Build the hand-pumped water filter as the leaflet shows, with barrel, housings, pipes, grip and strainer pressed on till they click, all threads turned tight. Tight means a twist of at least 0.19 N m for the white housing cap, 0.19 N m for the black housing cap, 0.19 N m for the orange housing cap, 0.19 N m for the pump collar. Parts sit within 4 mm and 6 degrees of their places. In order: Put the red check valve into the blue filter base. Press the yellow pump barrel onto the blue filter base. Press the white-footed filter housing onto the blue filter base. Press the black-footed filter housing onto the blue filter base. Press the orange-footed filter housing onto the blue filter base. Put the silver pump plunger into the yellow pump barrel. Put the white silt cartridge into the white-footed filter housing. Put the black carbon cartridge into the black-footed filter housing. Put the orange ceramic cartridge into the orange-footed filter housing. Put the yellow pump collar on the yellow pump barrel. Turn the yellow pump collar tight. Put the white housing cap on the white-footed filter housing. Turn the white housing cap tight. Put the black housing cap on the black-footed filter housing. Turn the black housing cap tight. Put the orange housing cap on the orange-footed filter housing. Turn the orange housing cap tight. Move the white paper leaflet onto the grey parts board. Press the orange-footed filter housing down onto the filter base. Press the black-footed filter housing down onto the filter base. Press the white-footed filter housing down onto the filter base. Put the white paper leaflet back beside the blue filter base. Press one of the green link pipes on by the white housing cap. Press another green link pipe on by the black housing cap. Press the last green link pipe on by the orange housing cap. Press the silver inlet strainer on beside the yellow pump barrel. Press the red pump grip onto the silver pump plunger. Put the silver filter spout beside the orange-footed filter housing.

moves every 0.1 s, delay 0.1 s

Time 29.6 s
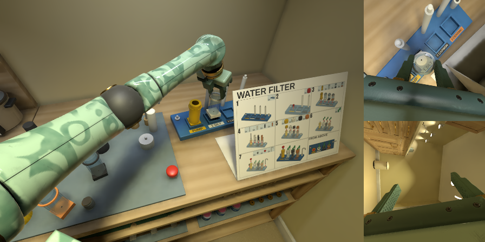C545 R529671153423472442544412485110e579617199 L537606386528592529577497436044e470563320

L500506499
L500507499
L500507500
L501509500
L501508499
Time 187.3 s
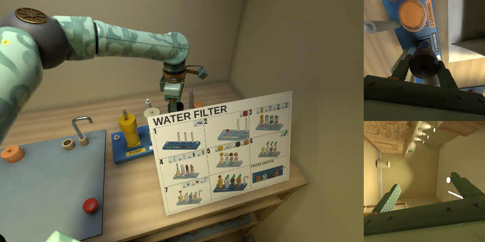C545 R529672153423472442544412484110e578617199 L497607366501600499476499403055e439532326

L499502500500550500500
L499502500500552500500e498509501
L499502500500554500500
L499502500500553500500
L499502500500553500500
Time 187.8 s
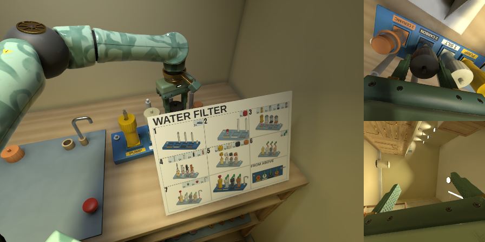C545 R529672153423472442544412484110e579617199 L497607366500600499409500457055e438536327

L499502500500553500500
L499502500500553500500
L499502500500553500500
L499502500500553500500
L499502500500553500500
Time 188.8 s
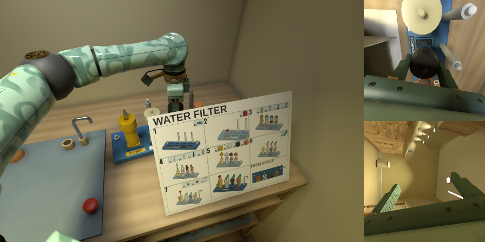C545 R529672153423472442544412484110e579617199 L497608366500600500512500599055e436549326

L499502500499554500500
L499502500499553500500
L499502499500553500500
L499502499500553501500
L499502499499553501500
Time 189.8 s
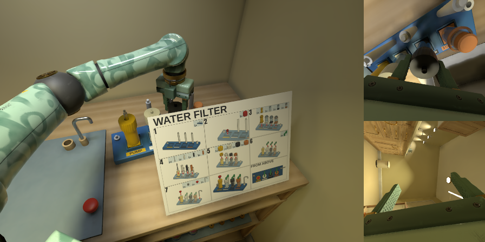C545 R529672153423472442544412484110e578617199 L497608366501600499583499445055e437559325

L498502500499552500500
L498502500500535500500
L499502499500514501500
hold
L499502500
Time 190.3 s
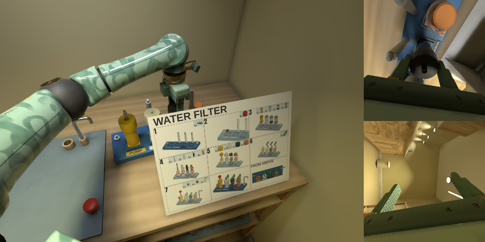C545 R529672153423472442544412484110e578617199 L497608366501600499544499410055e438561324

hold
hold
L499502500500499500510
hold
L499501500
hold
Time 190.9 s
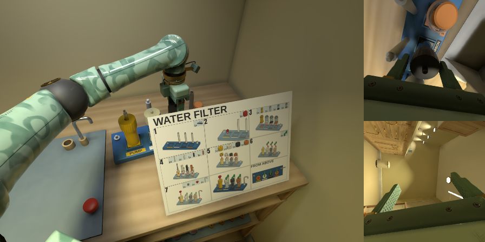C545 R529672153423472442544412485110e578617199 L497609366501600499545499410065e438562324

L500499499500491500500
L500499499500470500500
L500499500500453500500
L500499500500447500500
L500500500500446500500
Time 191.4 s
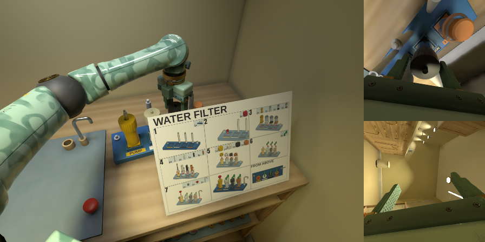C545 R529672153423472442544412484110e578617199 L497609366500600499583499444065e437560325

L500499500501445500500
L500499500501445500500
L500499500500446499500
L500500499500446499500
L500499499500445500500
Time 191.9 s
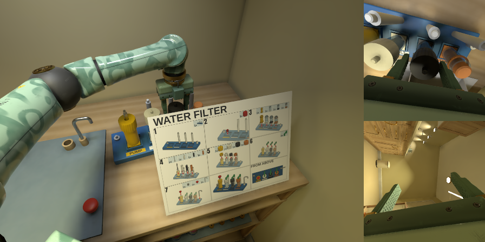C545 R529672153423472442544412484110e578617199 L497609366501600500590499544065e436555325

L500499500500445500500e500487502
L500499500500446500500
L500499500500446500500
L500500499500446500500
L500499499500446500500
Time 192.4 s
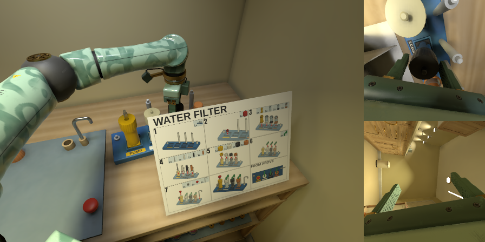C545 R529672153423472442544412484110e578617199 L497609366500600500497500600065e436548326

L500499499500446500500
L500499500500446499500
L500500500500446499500
L500499500500445500500
L500499499500446500500e503487501
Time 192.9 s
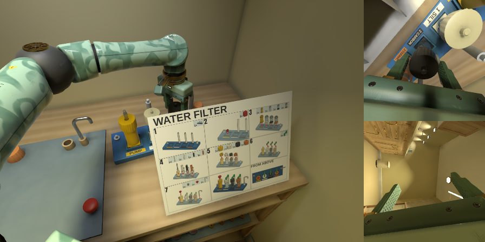C545 R529672153423472442544412484110e578617199 L497609366500600500417500556065e436545327

L500499499500446500500
L500499500500446499500
L500499500500454499488
L499500499499475500500
hold
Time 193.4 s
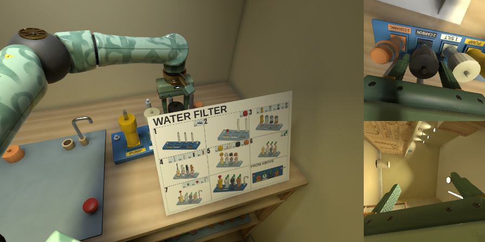C545 R529672153423472442544412484110e578617199 L497608366500600499405500467055e437539327

L499500500500500500500
L500500500500509500500
L500501500500530500500
L500501500500548500500
L499502500500555500500
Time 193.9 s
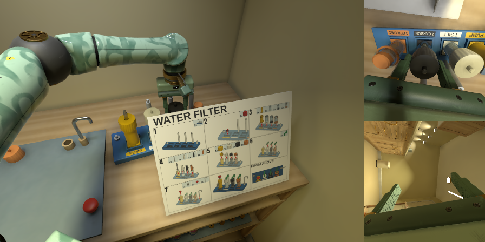C545 R529672153423472442544412484110e578617199 L497608366500600499400500506055e437541327

L499502500500555500500
L499502500500555500500
L499502500500555500500e499508500
L499502500500555500500
L499502500500555500500
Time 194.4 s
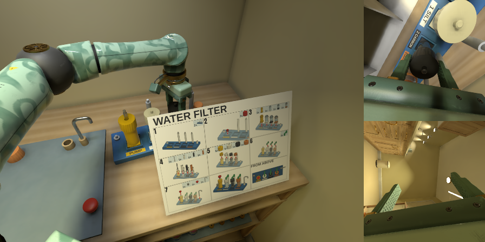C545 R529672153423472442544412484110e578617199 L497608366500600499446501584055e436545327

L499502500500555500500
L499502500500555500500
L500502500500555501500
L500502500500555501500
L499502500499555500500
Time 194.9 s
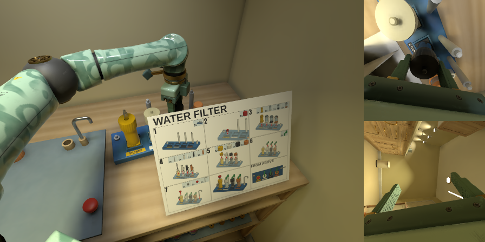C545 R529672153423472442544412484110e579617199 L497608366500600500546500589055e436551326

L499502499499555500500
L499502499500555501500
L499502499500555501500
L499502499499555500500
L499502499499555500500
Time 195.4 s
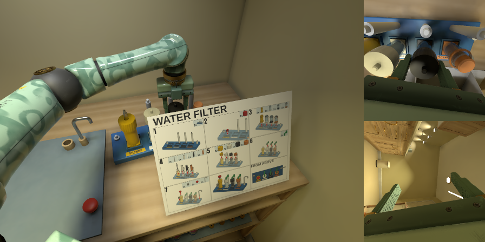C545 R529672153423472442544412484110e579617199 L497608366501600499600499506055e436556325

L499502499500555501500
L499502500500555501500
L499502500500555501500
L498502500500546500500
L498502500500525500500
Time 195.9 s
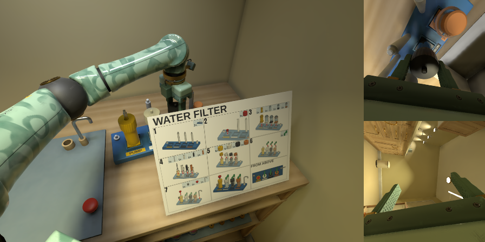C545 R529672153423472442544412484110e579617199 L497608366501600499550499413055e438562324

L499502500500507501500
hold
hold
L500500500500500500500
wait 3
L499500500500500500510
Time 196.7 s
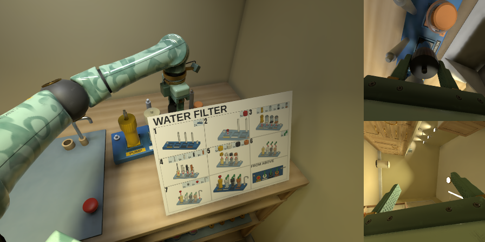C545 R529672153423472442544412484110e579617199 L497609366501600499544499410055e438562324

hold
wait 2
L500500500
hold
hold
L500500499500486500500
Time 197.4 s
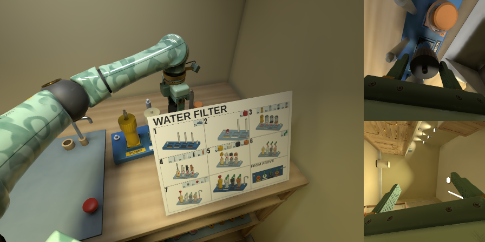C545 R529672153423472442544412484110e579617199 L497609366501600499545499410065e438562324

L499500499500463500500
L499500500500449500500
L499500500500446500500
L500500499500445500500
L501499499501446500500
